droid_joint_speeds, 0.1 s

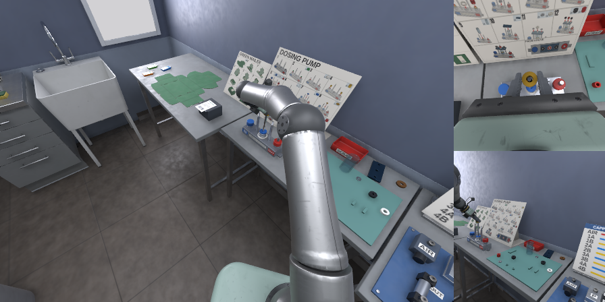R joints -13 54 19 61 -65 61 92, 779 161 200, 54 -44 -72, -63 -78 0, 32. Torso joints 577. Base. Camera 9 169 729, 65 17 -74, 25 -97 0

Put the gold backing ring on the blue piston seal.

[-0.02, 0.07, -0.07, 0.08, -0.05, -0.11, 0.14, 0.74, 0.000, 0.000, 0.000, 0.00]
